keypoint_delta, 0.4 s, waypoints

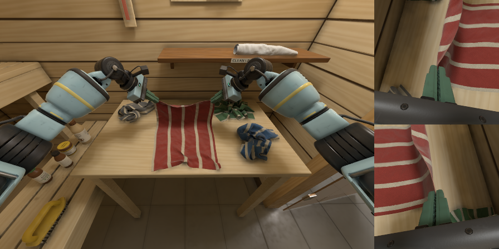R 124 302 505, -55 76 34, 0 -41 91, 2. L -146 301 505, 55 76 35, 1 41 -91, 2. Base. Head 0 42. Camera 1263, 0 67 74, 100 0 0

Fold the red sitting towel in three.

R501534484501487529501487518 L500534484499487528499487518 E499500
